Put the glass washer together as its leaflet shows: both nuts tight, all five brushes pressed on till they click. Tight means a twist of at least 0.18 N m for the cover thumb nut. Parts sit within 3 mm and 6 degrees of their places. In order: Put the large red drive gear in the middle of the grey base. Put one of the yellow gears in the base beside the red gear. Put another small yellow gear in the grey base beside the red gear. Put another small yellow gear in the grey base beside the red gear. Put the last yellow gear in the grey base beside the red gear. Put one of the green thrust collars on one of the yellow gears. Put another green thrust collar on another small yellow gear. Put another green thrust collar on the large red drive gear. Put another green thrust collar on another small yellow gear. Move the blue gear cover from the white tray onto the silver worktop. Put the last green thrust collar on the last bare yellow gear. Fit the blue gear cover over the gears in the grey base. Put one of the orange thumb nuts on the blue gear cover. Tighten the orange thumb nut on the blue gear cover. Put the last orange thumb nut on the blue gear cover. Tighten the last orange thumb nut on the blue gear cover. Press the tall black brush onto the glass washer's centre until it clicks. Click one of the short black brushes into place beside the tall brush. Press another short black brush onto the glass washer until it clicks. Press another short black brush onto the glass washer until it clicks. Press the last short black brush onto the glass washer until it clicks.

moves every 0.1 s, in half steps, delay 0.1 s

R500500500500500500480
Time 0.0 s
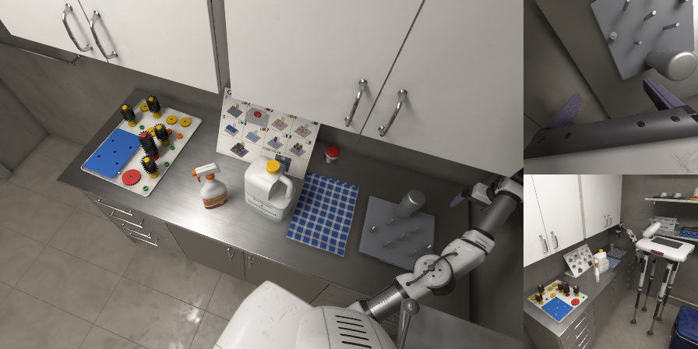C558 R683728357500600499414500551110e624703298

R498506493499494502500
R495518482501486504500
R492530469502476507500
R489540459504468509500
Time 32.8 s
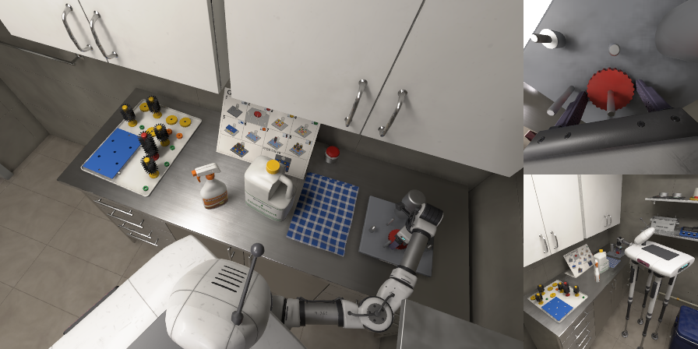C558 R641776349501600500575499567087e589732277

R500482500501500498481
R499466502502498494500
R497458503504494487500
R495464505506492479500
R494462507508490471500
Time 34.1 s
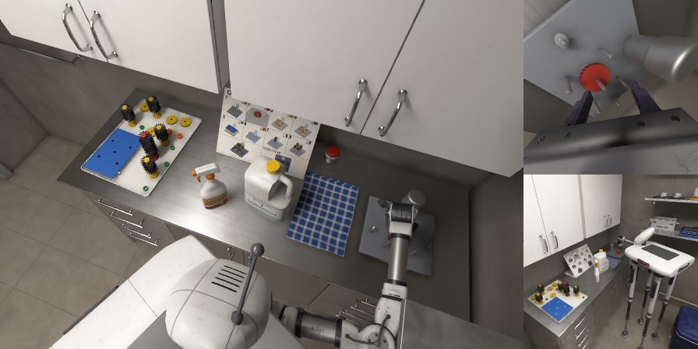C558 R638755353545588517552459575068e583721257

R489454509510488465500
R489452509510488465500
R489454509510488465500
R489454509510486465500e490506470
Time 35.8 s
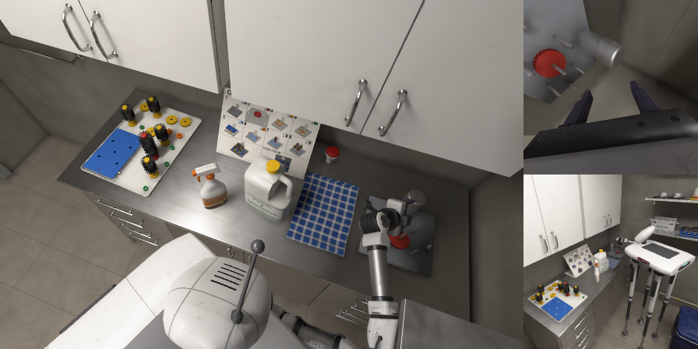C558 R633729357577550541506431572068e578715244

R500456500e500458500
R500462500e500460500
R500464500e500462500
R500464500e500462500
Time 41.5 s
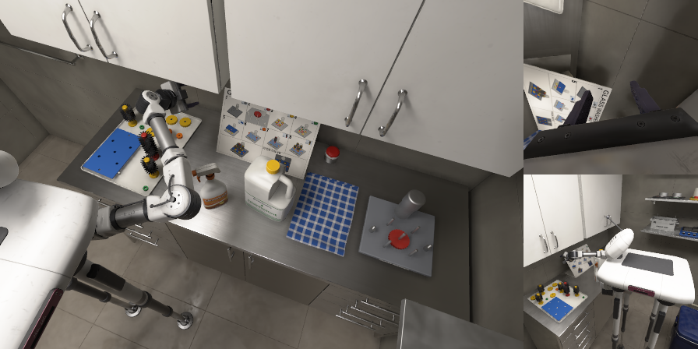C558 R437708466544550575467431565068e449693341

R473510499493498504500
R443520496485494508500
R410530496478492512500
R393538495473492515500
R383542494470490517500
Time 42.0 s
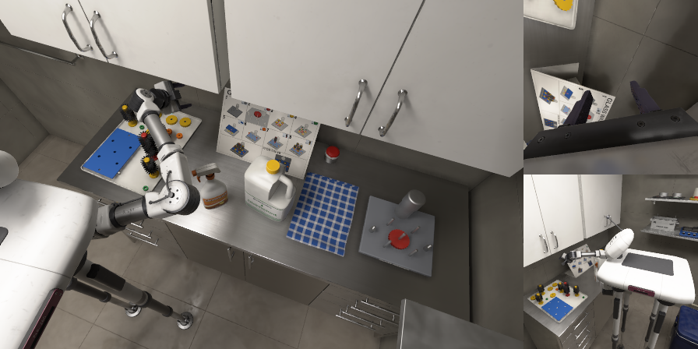C558 R430710465541556572468435568068e448691345

R384542492470490517500
R384540490470490517500
R382540490468490518500
R382540492468488518500
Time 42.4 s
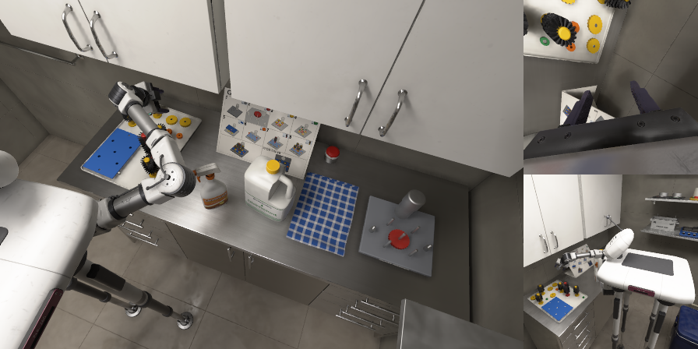C558 R407718464529573562470446579068e443687358

R382540492470488519500
R382540490470490517500e465514580
R386542491468490516500e460518582
R399554499467488516500
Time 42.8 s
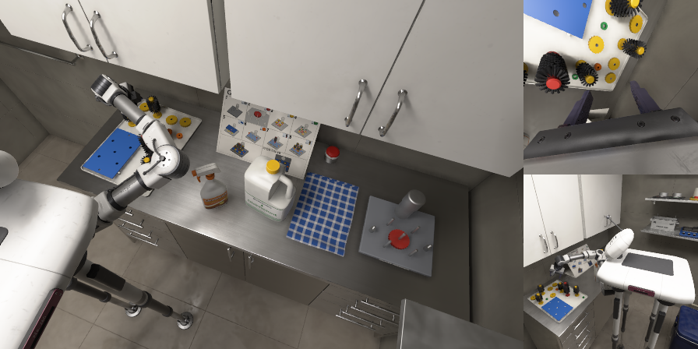C558 R380727461514589544469462587068e437687373

R416568510467488516500
R451584526468488512500
R489590540469488508500
R531584554474490503500
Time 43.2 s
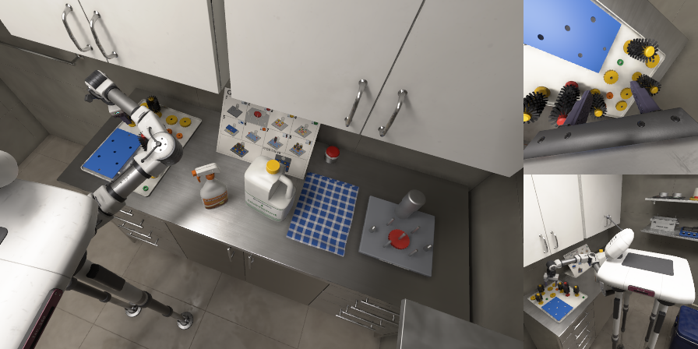C558 R363740463502597523465480591068e428694389

R557570562479492500500
R576558563484492500500
R583552561488490499500
R593548555492488498500
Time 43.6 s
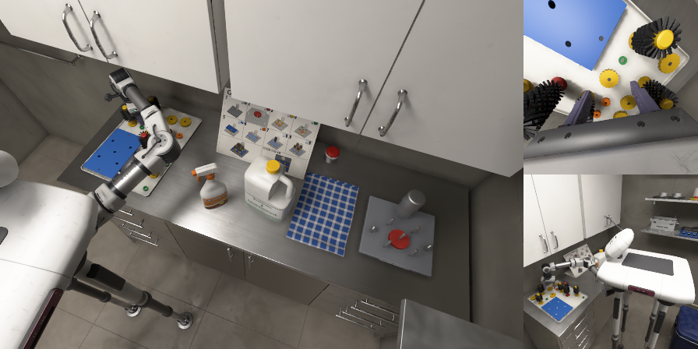C558 R372755475500600506459495591068e423703397

R597544548494484498500
R605542542498482499500
R605538540500480500500
R604536537501480498500
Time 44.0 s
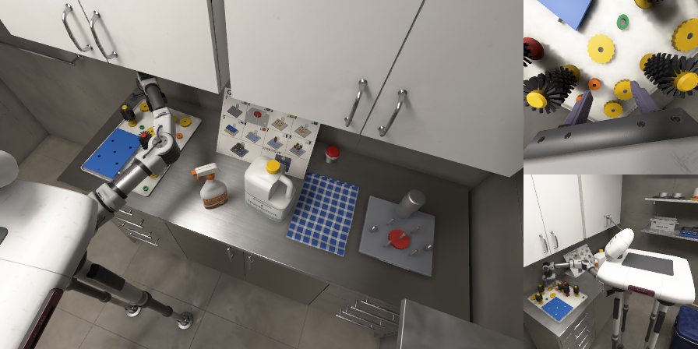C558 R391764485500600500450500586068e422710399

R592534534501480498500
R568532525501486498500
R542528514501492498500
R517516505
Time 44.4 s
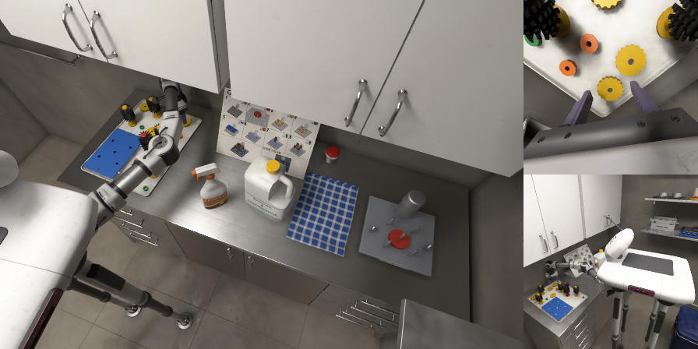C558 R409771491499600500439500579068e420714402

R506506502
hold
hold
hold
hold
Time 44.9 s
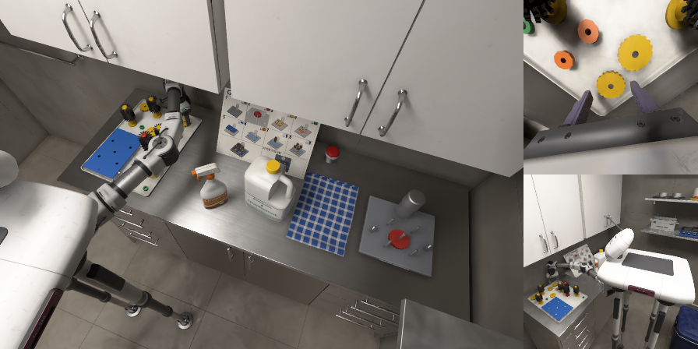C558 R411774492500600500438500579068e419715402

hold
R500514500
R499530502
R499536502
R500530500
R501518498
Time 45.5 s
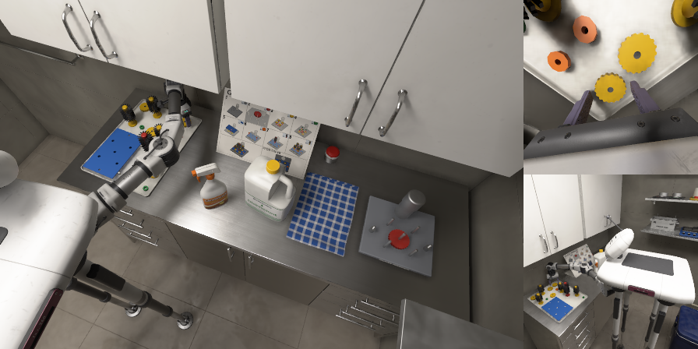C558 R411777492500600500438500579068e419718402

hold
hold
R500500500500500500476
hold
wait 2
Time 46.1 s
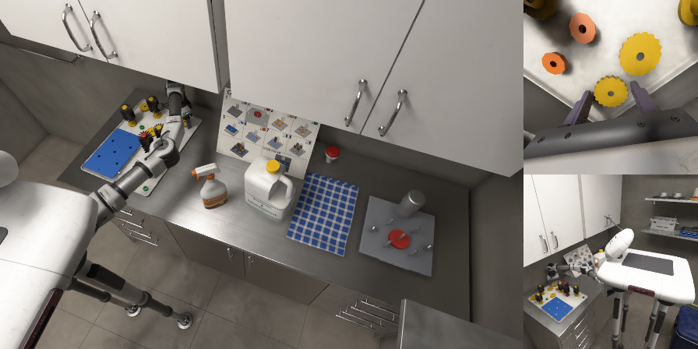C558 R411780492500600500438500579068e419719402

hold
hold
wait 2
R492484498502504501500
R483468495502510499500
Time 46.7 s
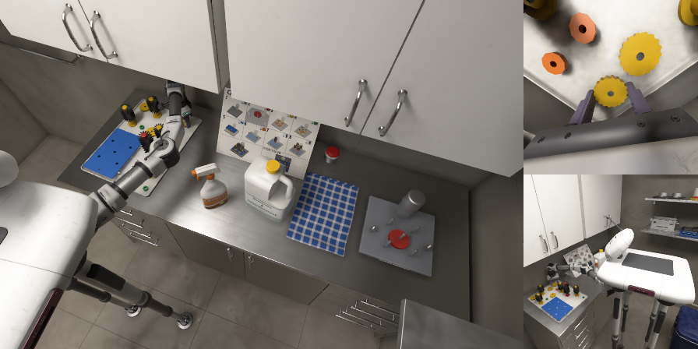C558 R411780492500600500438500579054e419719402

R463454490505520497500
R445450482505528495500
R433446479507534496500
R429446478507538496500
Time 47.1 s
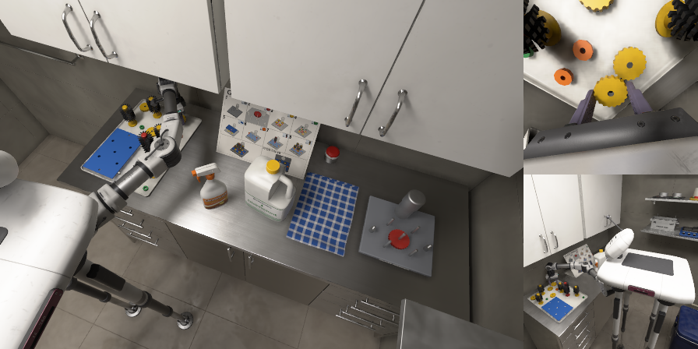C558 R405773490503600503449499586054e422714400

R430446476509540496500
R432448475509538496500
R436450476509538498500
R438454476507538498500
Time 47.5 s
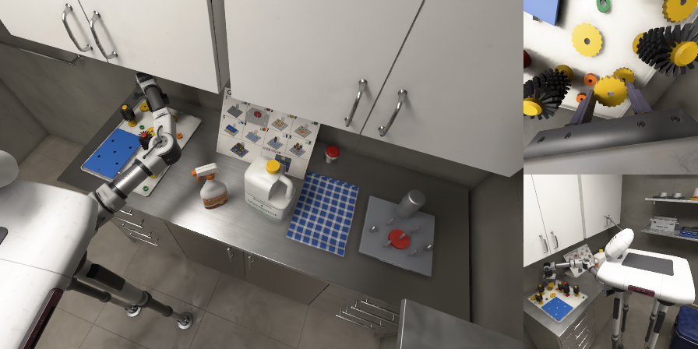C558 R391762485508599509473494596054e423706397

R441458475509538498500
R443462474509538498500
R449464475511538499500
R451466474511538499500e489478503
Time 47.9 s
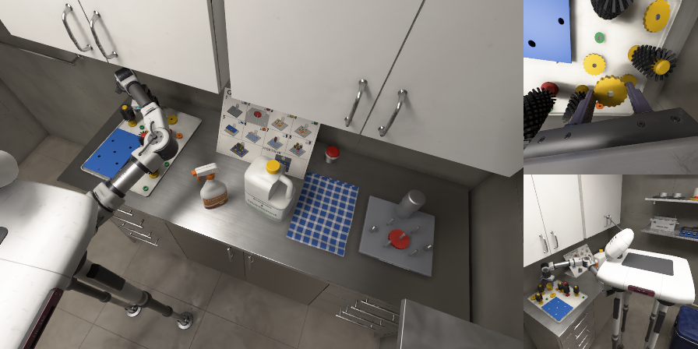C558 R379753480512598513499487599054e422699397

R456468473513538499500
R462472473512538501500
R474474474512538501500
R485474473512538501500
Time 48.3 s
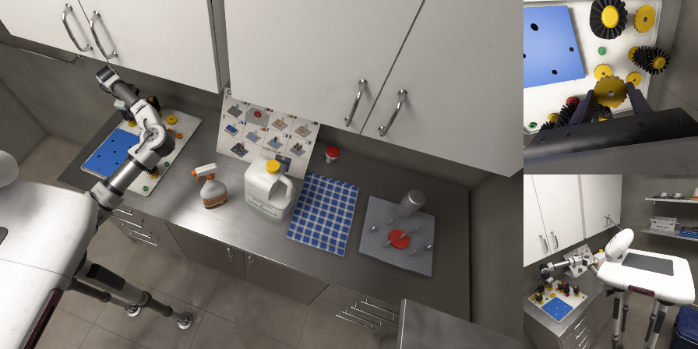C558 R370747475517597517525479594054e420694397

R498476470512538501500
R509476469514538502500
R521478470514536502500
R531476471516536502500
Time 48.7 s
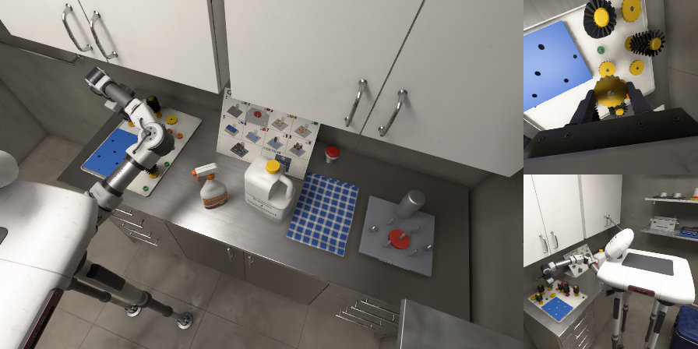C558 R369742469521595522549470582054e422690393

R542478470515536504500
R550480468515536504500e539502457
R557480466516536502500e542520460
R561480467516536502500e542516456
